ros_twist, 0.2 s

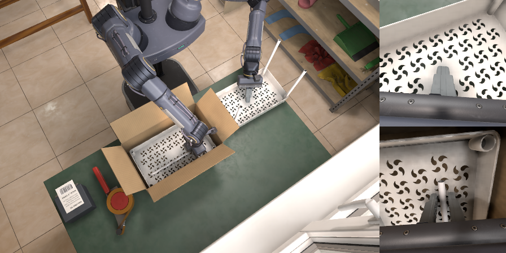R 608 -139 812, 0 -5 -100, 100 1 0, 19. L 533 227 807, 54 -30 -78, -49 -87 0, 0. Base. Camera 894 -369 2074, -29 21 -94, 53 85 3

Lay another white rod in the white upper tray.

right_twist: {linear: {x: -0.003, y: 0.001, z: 0.002}, angular: {x: 0.00, y: 0.00, z: 0.00}}
right_gripper: {position: 0.019}
left_twist: {linear: {x: 0.000, y: 0.000, z: 0.000}, angular: {x: 0.00, y: 0.00, z: 0.00}}
left_gripper: {position: 0.000}
cmd_vel: {linear: {x: 0.000, y: 0.000}, angular: {z: 0.00}}
